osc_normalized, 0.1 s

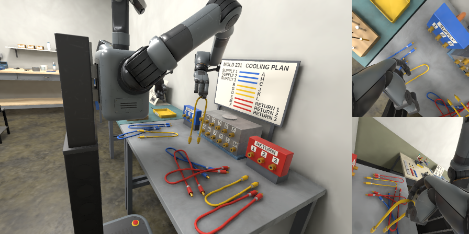R 401 -91 1127, -6 -9 -99, -54 -83 11, 0, tips 17 35 108, 24 53 109, 6 45 63, -14 43 56. L 373 274 1057, -8 -87 -49, -6 -49 87, 30, tips 17 -15 108, 27 -78 109, 6 -44 75, -13 -40 67. Base. Camera -91 -737 1279, 46 83 -30, 88 -46 8

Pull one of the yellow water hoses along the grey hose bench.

[0.017, -0.020, -0.007, -0.001, 0.002, -0.113, 1.00, 0.000, 0.000, 0.000, 0.000, 0.000, 0.000, 0.000, 0.000, 0.000, 0.000, 0.000, 0.000, 0.000, 0.000, 0.000, 0.000, 0.000, 0.000, 0.38, 0.000, 0.000, 0.000, 0.000, 0.000, 0.000, 0.000, 0.000, 0.000, 0.000, 0.000, 0.000, 0.000, 0.000, 0.000]
